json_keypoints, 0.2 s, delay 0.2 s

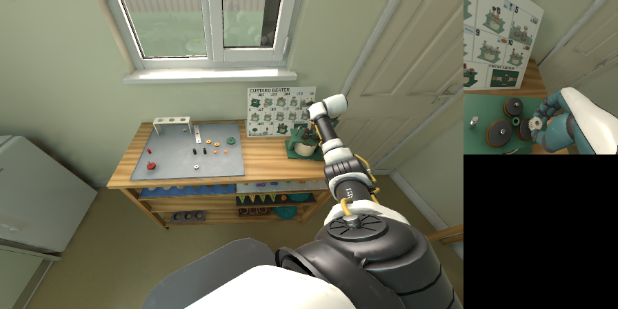R 440 -725 1021, -2 0 -100, 41 -91 -1, 11, tips 14 31 124, 24 60 126, 6 55 125, -10 43 56, -22 42 51. Base. Head -25 48. Camera 63 -40 1542, 60 -28 -75, -42 -91 0
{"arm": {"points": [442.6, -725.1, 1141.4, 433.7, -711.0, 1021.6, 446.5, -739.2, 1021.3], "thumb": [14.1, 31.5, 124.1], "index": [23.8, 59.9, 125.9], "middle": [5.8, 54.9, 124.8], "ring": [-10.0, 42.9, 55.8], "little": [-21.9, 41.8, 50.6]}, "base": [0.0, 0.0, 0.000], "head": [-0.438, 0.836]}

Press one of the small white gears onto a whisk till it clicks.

{"arm": {"points": [439.0, -723.7, 1139.5, 434.8, -715.1, 1019.5, 443.1, -733.3, 1019.6], "thumb": [16.9, 49.1, 118.5], "index": [21.8, 48.9, 122.0], "middle": [5.5, 48.9, 121.6], "ring": [-10.1, 43.1, 55.8], "little": [-21.6, 41.8, 50.5]}, "base": [0.0, 0.1, 0.000]}
